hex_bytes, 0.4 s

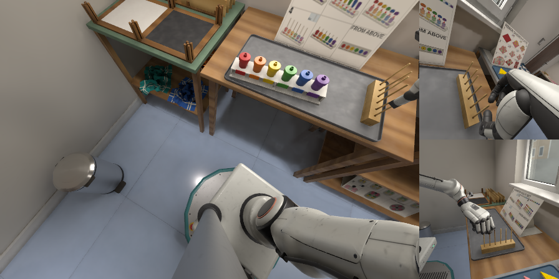R 630 418 296, 10 100 3, 95 -10 31, 10, tips 24 42 154, 25 86 156, 9 62 105, -14 57 93, -30 56 84. Base. Camera 550, 0 93 37, 100 0 0

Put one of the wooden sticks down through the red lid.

8007F58AD800800800FEC80B82D7FD8077FE80A7F87FC81080180481580280080A800800800
